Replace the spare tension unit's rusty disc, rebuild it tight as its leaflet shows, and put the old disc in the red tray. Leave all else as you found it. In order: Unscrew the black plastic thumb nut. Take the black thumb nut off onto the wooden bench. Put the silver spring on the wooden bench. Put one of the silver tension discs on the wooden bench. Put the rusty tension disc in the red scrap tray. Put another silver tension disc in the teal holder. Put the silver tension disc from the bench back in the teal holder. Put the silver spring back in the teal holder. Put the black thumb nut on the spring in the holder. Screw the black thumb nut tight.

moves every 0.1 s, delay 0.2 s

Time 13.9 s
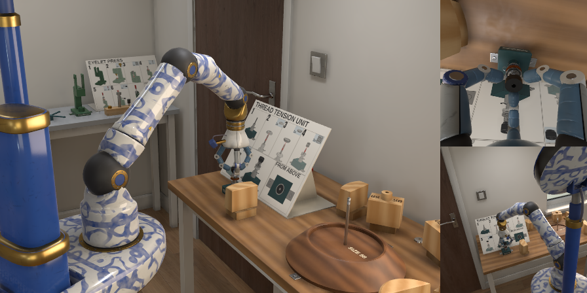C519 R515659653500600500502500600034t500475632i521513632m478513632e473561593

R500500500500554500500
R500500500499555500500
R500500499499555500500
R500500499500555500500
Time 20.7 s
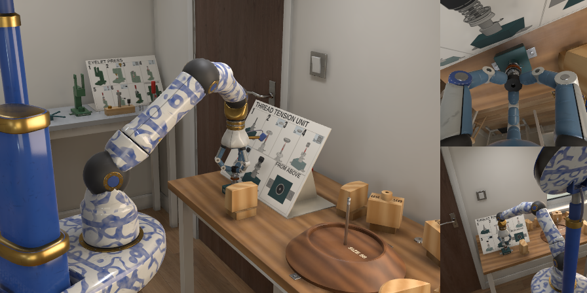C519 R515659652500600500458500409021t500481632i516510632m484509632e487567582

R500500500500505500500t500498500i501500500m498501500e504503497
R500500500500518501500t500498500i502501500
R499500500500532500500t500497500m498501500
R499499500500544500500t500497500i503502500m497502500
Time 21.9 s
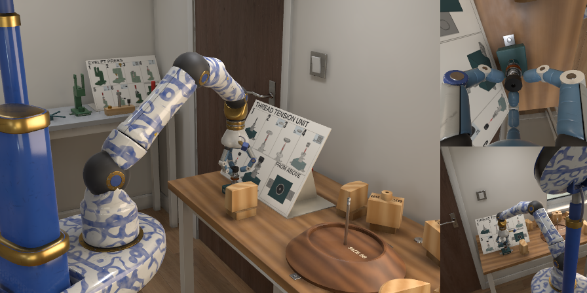C519 R515659652500600500406500534033t500475632i522513633m479512633e480563587

R500500500500555500500
R500500500500555500500
R500499500500555500500
R500499499500555500500
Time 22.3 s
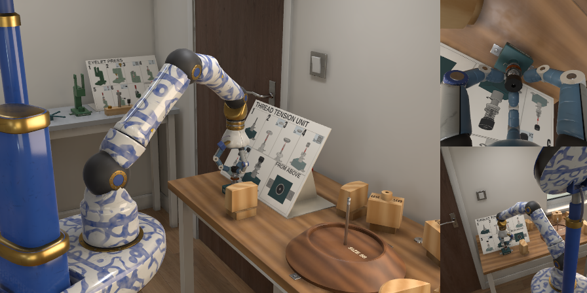C519 R515659652500600500461500592034t500475632i522513633m479513633e475562590

R500500500500555500500
R500500500500555500500
R499500500500555501500
R499500500500555501500
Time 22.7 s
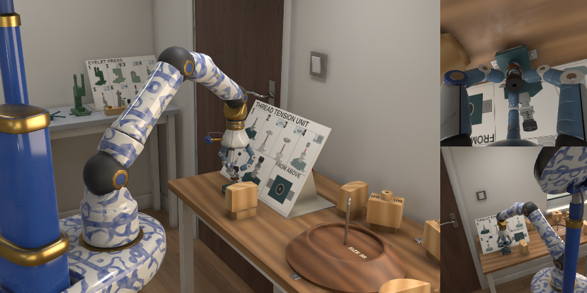C519 R515659652500600500542500591034t500475632i522513633m479513633e471561594

R500500500499555500500
R500500500499555500500
R500500500500555500500
R500500500500555499500
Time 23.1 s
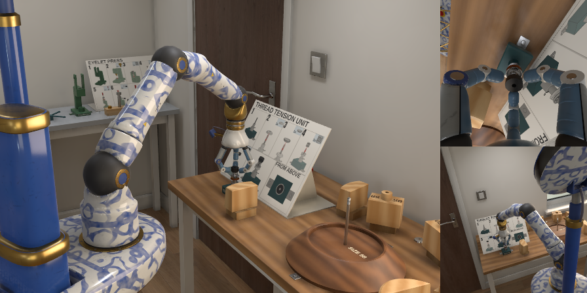C519 R515659653500600500595500530034t500475632i522513633m479513633e466561598

R500499500500555499500
R500499500500554500500
R500500499500555500500
R500500500500555500500
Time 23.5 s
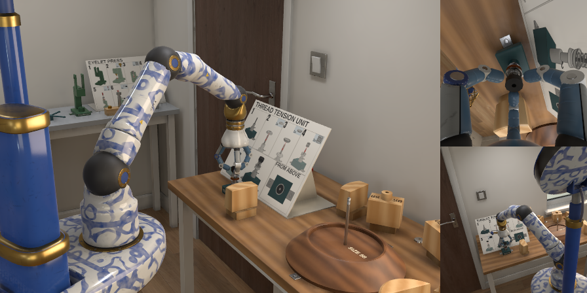C519 R514659653500600500587500451034t500475632i522513633m479513633e461562601

R500500500500555500500
R500500500500555500500
R500500500500555500500
R500500500500555500500
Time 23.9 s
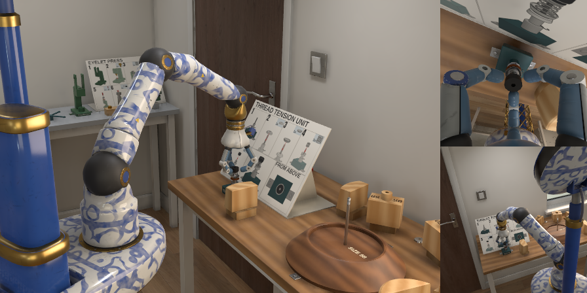C519 R514659653500600500522500403034t500475632i522513633m479513633e457564605

R500500500500554500500
R500499499499548500500
R500500499499540500500e483513515
R500500500500523499500
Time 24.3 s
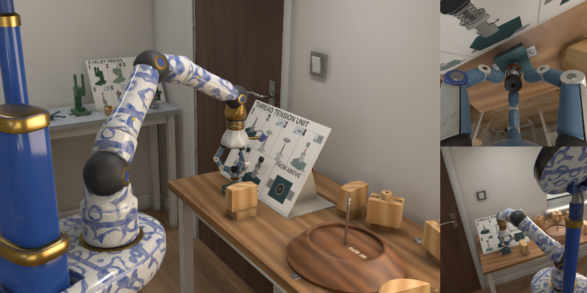C519 R514659653499600501444500417034t500475632i522513633m479513633e452566609

R499500501500507499500
R500499499500501500500
hold
Rt500503500i498498500m502498500
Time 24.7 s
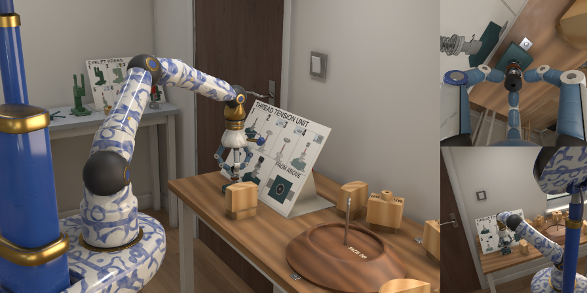C519 R514659653500600500417500444034t500475632i522513633m479513633e448569613

R500500500500499500500t500505500i496497500m504497500
R501500500500498500500i496497500m504497500
Rt500504500i495498500m505498500
R500500500500498500500t500498500i495498500m501500500
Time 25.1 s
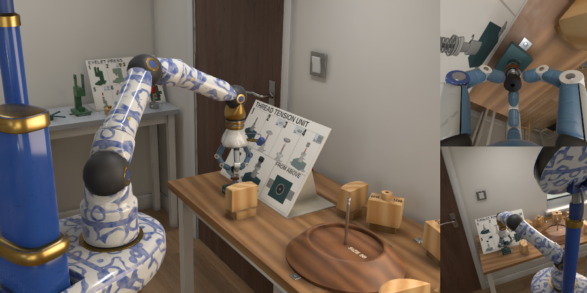C519 R514659653500600500418500443029t500478632i520511633m480511633e448569613

R500500500500498500500i495498500
R500500500500495500500t500500499i499499499m502499499
R500500500500482500500t500503499i497498497m505497497
R500500500500468500500t500505498i494497496m508496496
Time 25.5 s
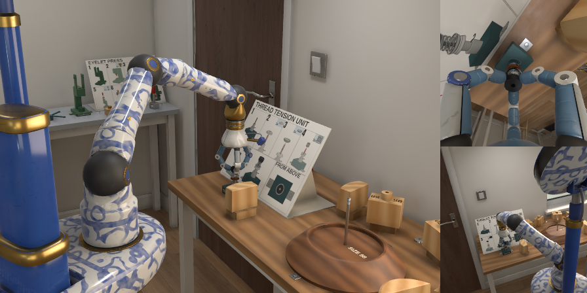C519 R514659653500600500419500441024t500478632i516509633m482510633e448569613

R500499500500456500500t500505498i493496495m509496495e506496495
R500499500500449500500
R500499500500446500500m508497496
R501499500500444500500m507497496
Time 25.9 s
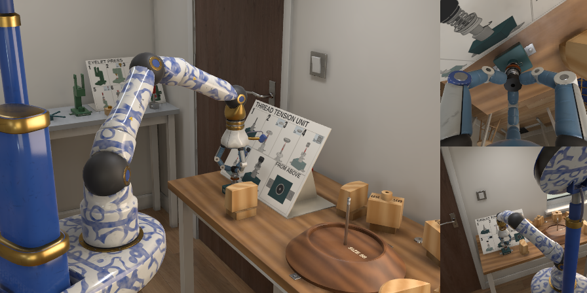C519 R514659653500600500452500412021t500480632i515509632m483509632e450567611

R500499500500444500500
R500499500500445500500
R500499500500445500500
R500499500500445500500
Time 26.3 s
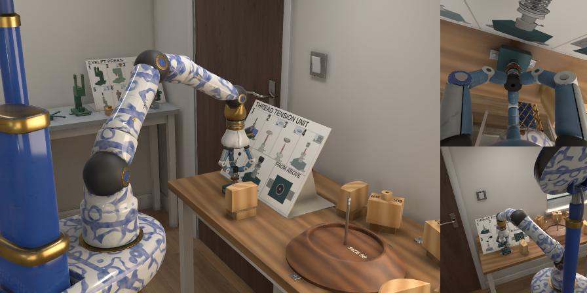C519 R514659653500600500531500405021t500481632i515509632m484509632e454565607

R500499500500445500500
R500499500500445500500
R499500499500445500500
R499499499500445501500
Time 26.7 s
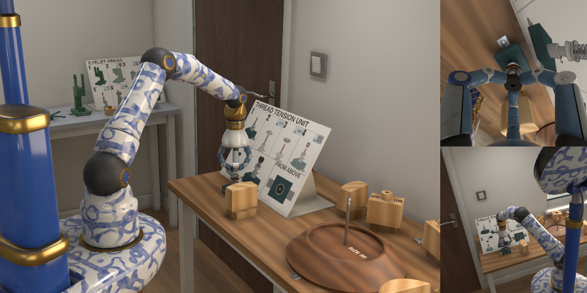C519 R515659653500600500591500459021t500481632i515509632m484509632e459563603

R500499500500445501500
R500500500500446500500i493495496
R500499499500446500500
R500499499500445500500
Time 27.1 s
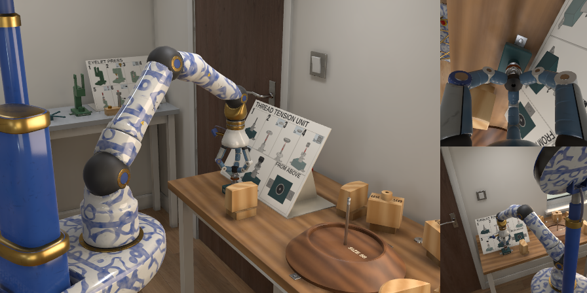C519 R515659653500600500592500539021t500481632i515509632m484509632e464562599

R500500499500445500500
R500500499500445500500
R500499499500445500500
R500499499500445500500
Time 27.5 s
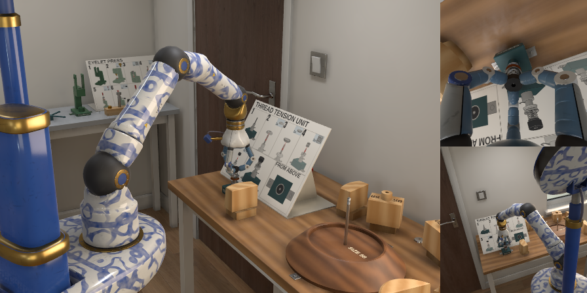C519 R515659653500600500533500594021t500481632i516509632m484509632e468561596

R500500499500446501500
R500500499500445501500
R500499499501445500500
R500499499501445500500
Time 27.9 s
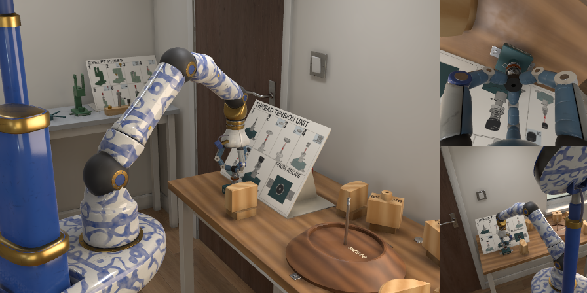C519 R515659653500600500454500589021t500481632i515509632m484509632e473562592

R500500499500445500500
R501500499500445500500
R501499499501445500500
R501499499501445500500e508502494
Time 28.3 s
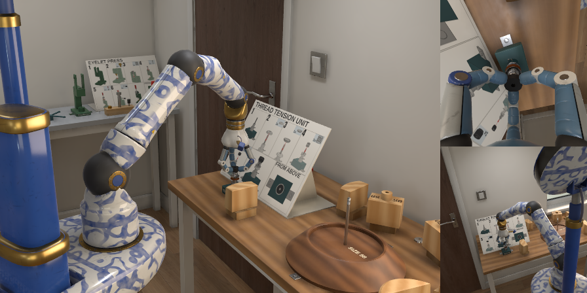C519 R515658653500600500403500526021t500481632i515509632m484509632e478563588

R501500500501445500500
R500500500500446500500
R500499500500452500500
R500499500501461500500e515508490
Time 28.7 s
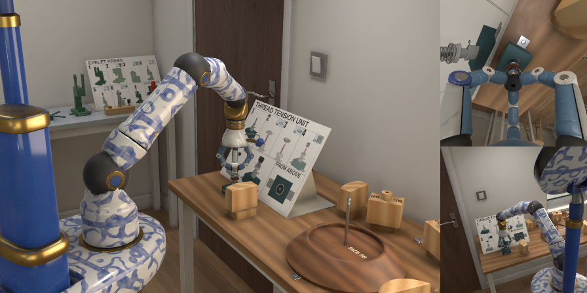C519 R515658652500600500416500447021t500481632i515509632m483509632e482564586

R500499500501477500500
hold
R500500500500499500500i494496496m508498496
Ri495497497m507499497
